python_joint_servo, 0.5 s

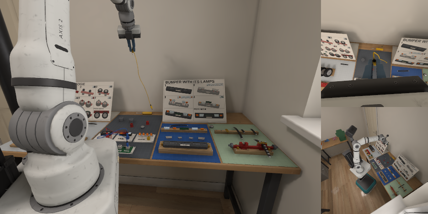R joints -64 10 88 11 49 161, 293 550 475, 11 55 -83, 98 -20 0, 9. Torso joints 519. Base. Camera 224 -352 425, 22 92 -32, 97 -25 -4
arm.servo_j([-1.114, 0.170, 1.544, 0.194, 0.860, 2.803])
arm.gripper.move(0.009)
torso.move(0.519)
base.move(0.000, 0.000, 0.000)

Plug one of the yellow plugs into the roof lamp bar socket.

arm.servo_j([-1.110, 0.169, 1.545, 0.198, 0.861, 2.798])
arm.gripper.move(0.000)
base.move(-0.078, -0.001, 0.081)
